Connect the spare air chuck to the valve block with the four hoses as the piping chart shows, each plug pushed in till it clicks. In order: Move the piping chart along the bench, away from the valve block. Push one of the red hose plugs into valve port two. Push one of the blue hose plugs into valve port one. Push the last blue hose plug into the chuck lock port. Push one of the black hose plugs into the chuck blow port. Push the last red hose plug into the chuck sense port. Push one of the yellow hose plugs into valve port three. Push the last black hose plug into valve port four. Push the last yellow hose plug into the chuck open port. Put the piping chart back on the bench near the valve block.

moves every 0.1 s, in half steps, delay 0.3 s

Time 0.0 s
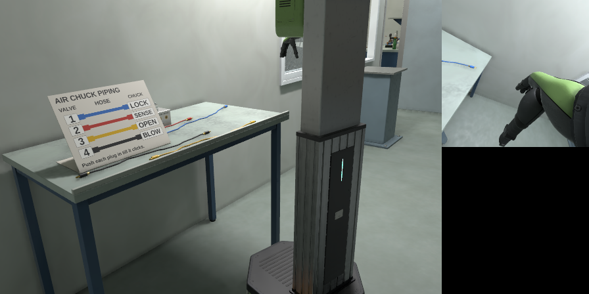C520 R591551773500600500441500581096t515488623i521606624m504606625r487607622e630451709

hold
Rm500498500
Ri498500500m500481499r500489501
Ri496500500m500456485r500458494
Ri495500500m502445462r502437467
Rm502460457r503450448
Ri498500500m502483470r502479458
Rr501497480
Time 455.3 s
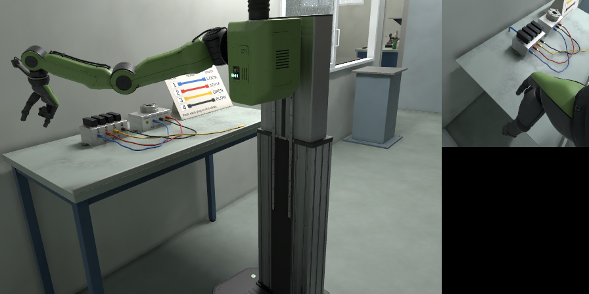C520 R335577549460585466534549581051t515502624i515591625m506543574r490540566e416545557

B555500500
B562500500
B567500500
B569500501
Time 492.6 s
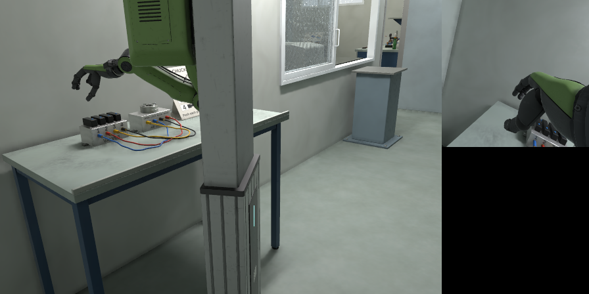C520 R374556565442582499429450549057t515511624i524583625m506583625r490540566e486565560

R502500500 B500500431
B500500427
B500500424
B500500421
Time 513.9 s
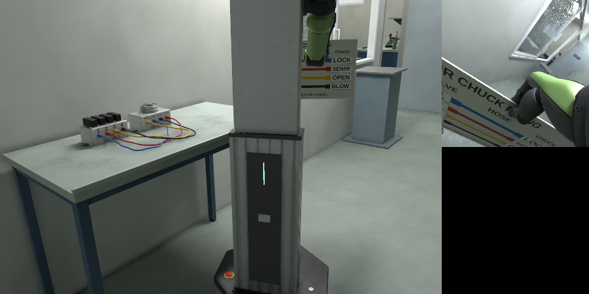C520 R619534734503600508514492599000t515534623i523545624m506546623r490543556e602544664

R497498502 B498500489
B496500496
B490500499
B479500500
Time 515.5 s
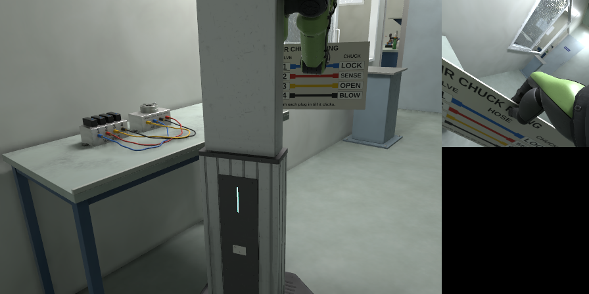C520 R608534672504600508522492597000t516534623i523545624m506546623r490543556e587543606

B453500500
B462500500
B472500500
B483500500
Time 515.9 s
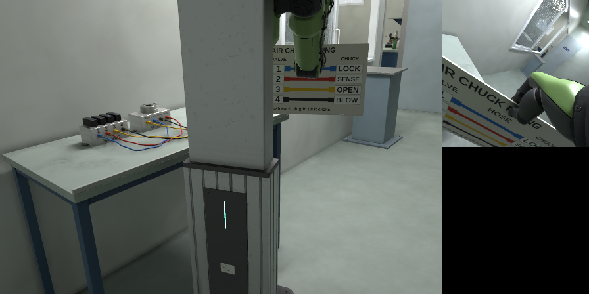C520 R598534649504600508522492597000t516534623i523545624m506547623r490543556e577544582

hold
B499500503
B499500508
B497500516
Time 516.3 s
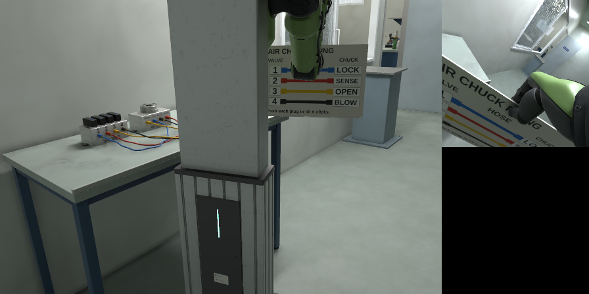C520 R594533640504600508522491597000t516534623i523546624m506547623r490543556e572544570

B496500523
R495494496 B495500531
R496498500 B494500538
R498500504500498500500 B493500545
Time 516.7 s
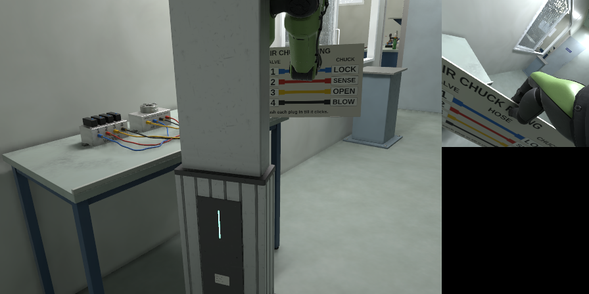C520 R590534643503600508519492598000t516534623i523546624m506547623r490543556e571544571

B492500550
R497496499 B491499556
B490499561
B490499566
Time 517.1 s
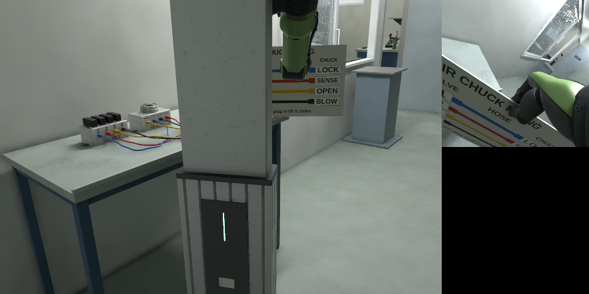C520 R573534648503600508507492599000t516534623i523546624m506547623r490543556e563543575

B489499571
B488499575
B487499579
B487499582
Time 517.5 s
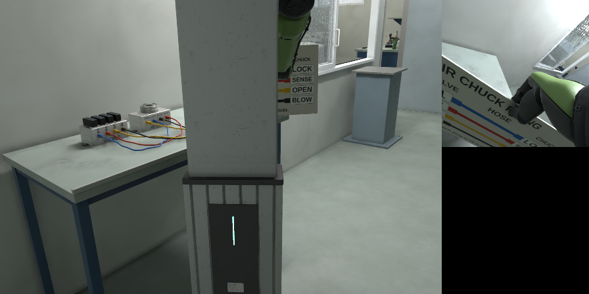C520 R550534653501600508492492599000t516534623i523546624m506547623r490543556e550543579

Ri493479487 B486499585
R498498498 B486499587
B486499589
B486499591
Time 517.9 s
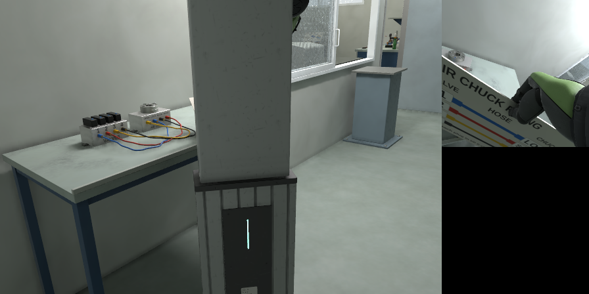C520 R511534653499600508467492594000t516534623i523546624m506547623r490543556e532543581

B485499591
B485499592
B486499591
B486499590
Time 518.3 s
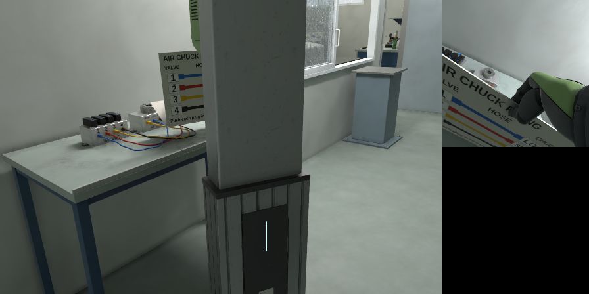C520 R478534645497600508447492585000t516534623i523546624m506547623r490543556e511543579

B486499587
B486499585
B487499583
B487499580
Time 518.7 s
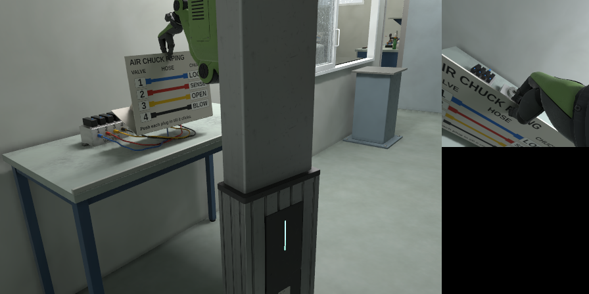C520 R439534623495600507425492566000t516534623i523546624m506547623r490543556e492543571

B488499577
B488499572
B489499567
B490499561
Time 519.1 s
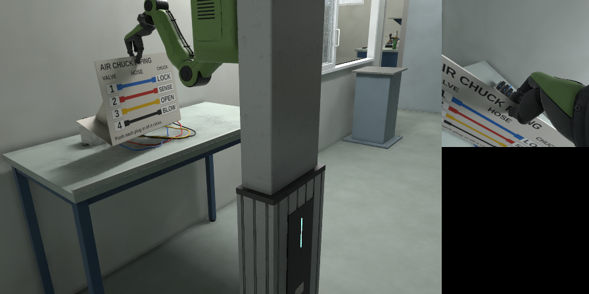C520 R413534599494600506412492547000t516534623i523546624m506547623r490543556e476543560

R503496500 B491499557
B492499551
R501498502 B493499545
B494499538
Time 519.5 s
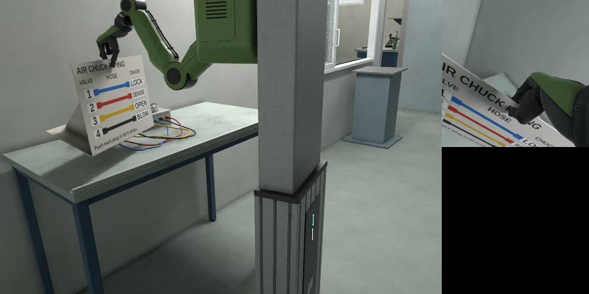C520 R396534574493600504405492530000t516534623i523546624m506547623r490543556e466543548

B495499531
B496499525
B497499518
R501498502 B498499512
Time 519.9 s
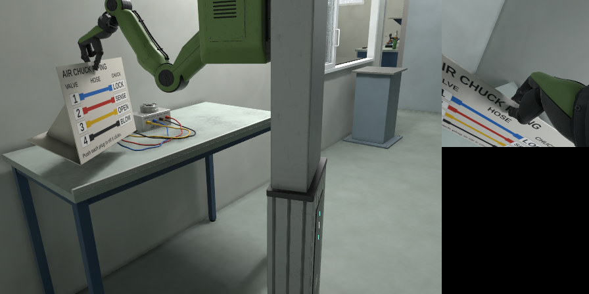C520 R388534557492600504402492518000t516534623i523546624m506547623r490543556e460543539

hold
hold
hold
R505496513500506500500 B500500500
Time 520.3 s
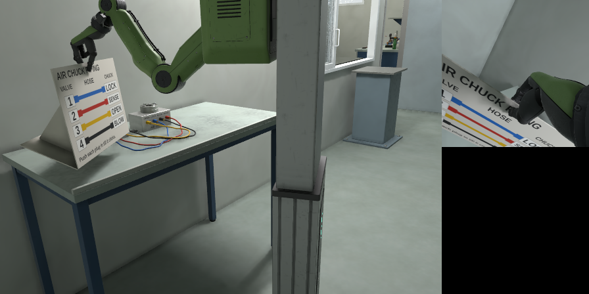C520 R386534550492600503401492513000t516534623i523546624m506547623r490543556e458543535

R509496527500512500500
R513496543497518499500
R515496554497522499500
R516494560497524499500
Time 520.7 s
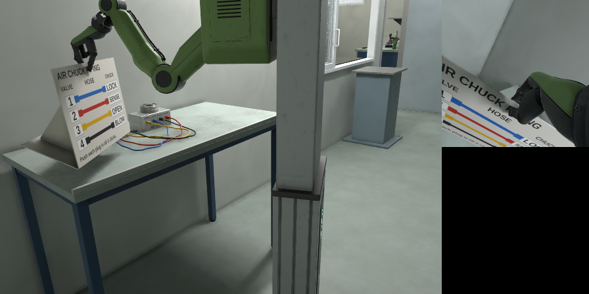C520 R386534552492600503402492516000t516534623i523546624m506547623r490543556e458543535

R516494560498524501500
R516496560500524500500
R517496557498524501500
R518496559498524501500
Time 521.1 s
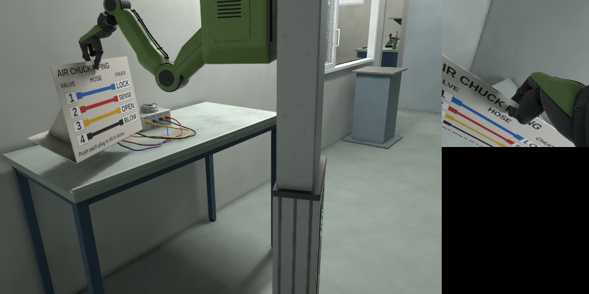C520 R389533563493600503405493531000t516534623i523546624m506547623r490543556e459543543

R518496559499524503500
R518502559499524503500
R520510555498524501500
R521530536495524503500
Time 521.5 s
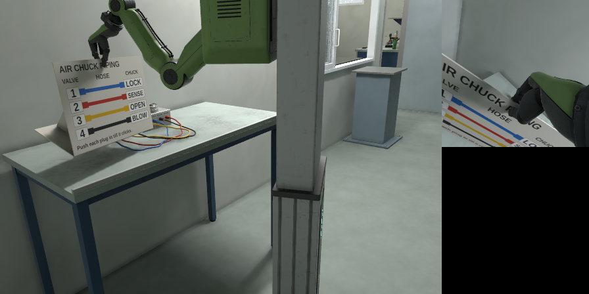C520 R392533573493600503411493545000t516534623i523546624m506547623r490543556e462542551

R521550516493520504500
R514568501495512503500
R508572498497504499500
R494564506497502495500
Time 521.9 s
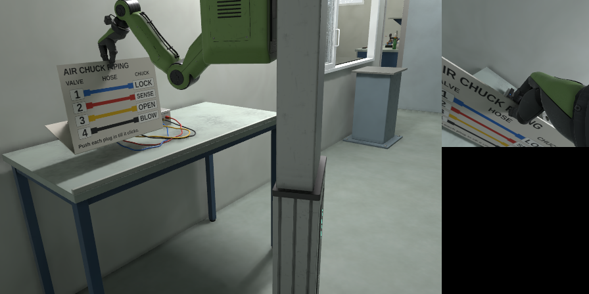C520 R396537584492600501421493561000t516534623i523546624m506546623r490543556e467543558

R477550520495502491500
R456534537494504485500t506534483i493478486m498484489
R447520544493504483500
R463508533494502490500
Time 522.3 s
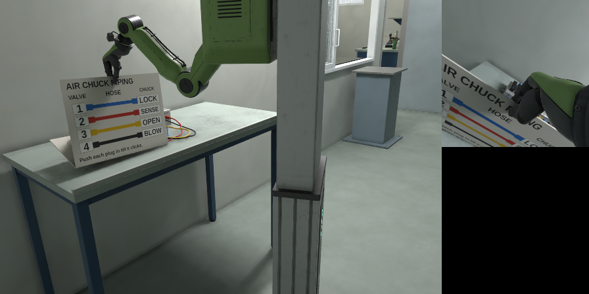C520 R397550584493600499423495564000t516534623i523546624m506546623r490543556e474550556

hold
hold
R503496498501500502500
hold
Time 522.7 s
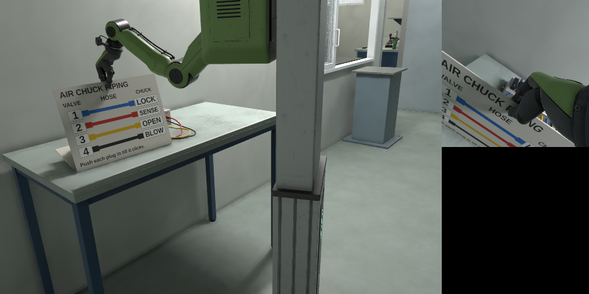C520 R388555592503600493425507566000t516534623i523546624m506546623r490543556e466542559

R497502499500500500500t504526490i495482491m499489493
Rt501509497i498494497m500496497
R500498500t500499500i500501500m500501500
R500488500t500498500i500502500m500502500
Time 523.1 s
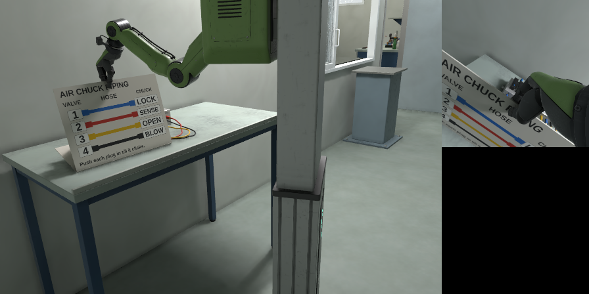C520 R388555592503600494425506566000t516534623i523546624m506546623r490543556e466542559

R501474502t500500499i500500499m500500499
R499458503t500499500i500500499m500501500
R499446503501500502500t500496500i501507500m500507500r500499501
R498440504t499486500i503524501m500521501r500498505
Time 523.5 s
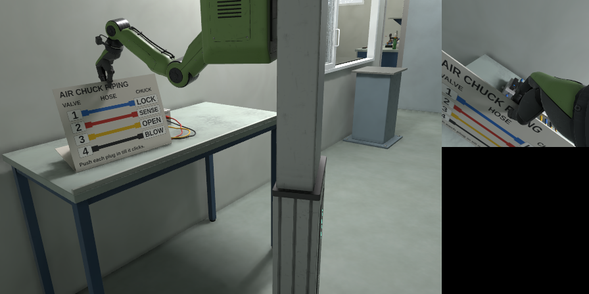C520 R388555592503600494425506566001t516532624i523549625m506548623r490543556e466542559

R500438500501500502500t499495501i501514501m500512502r500497506
R514440488t499492501i500514501m500514502r500498506
R530444471i499505500r500499505
R539446464501498502500t500491500i500510500m500512500r500500504
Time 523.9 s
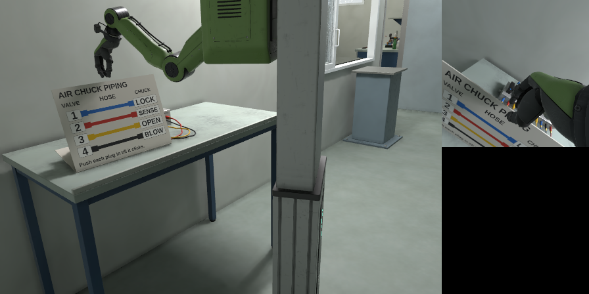C520 R388543593502600494425505566023t516524623i525563625m506561624r490542559e463537561

R539448464504496507500t500499500i500503500m500504500
R534454467507496512500t500496500i500506500m500507500
R528466472509496516500t500499500m500504500
R516480484507498512500
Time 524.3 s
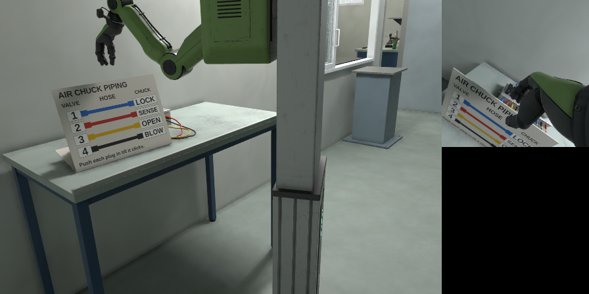C520 R394531587500600495424503565042t515517624i524573625m506573625r490540565e461535561

hold
hold
hold
hold
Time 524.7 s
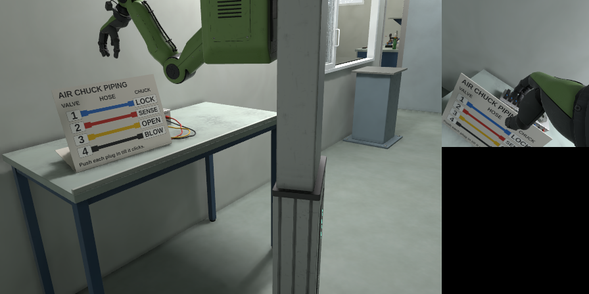C520 R398525583491600500423493563047t515516624i524577625m506578625r490540566e463539560

hold
hold
hold
hold
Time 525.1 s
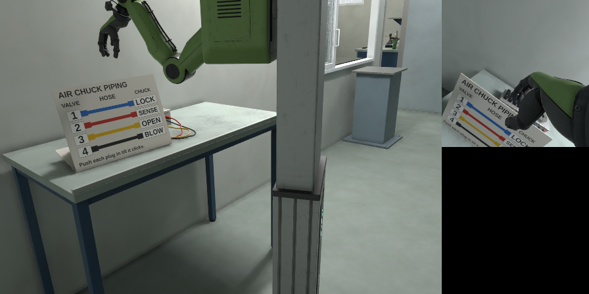C520 R398525583491600500423493564047t515516624i524578625m506578625r490540566e463539560

hold
hold
hold
hold
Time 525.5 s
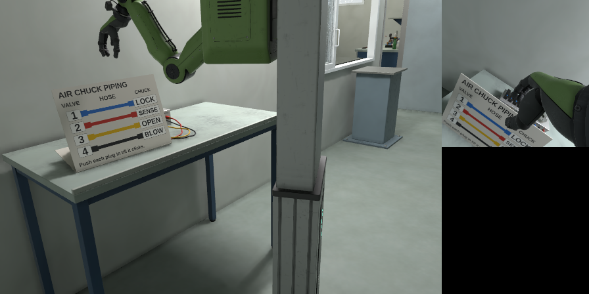C520 R398525583491600500423493564047t515516624i524578625m506578625r490540566e463539560

hold
hold
hold
hold
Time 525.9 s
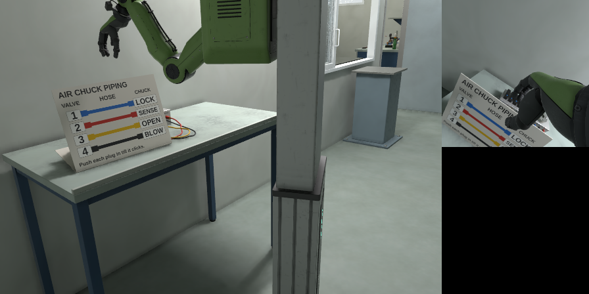C520 R398525583491600500423493564047t515516624i524578625m506578625r490540566e463539560

done
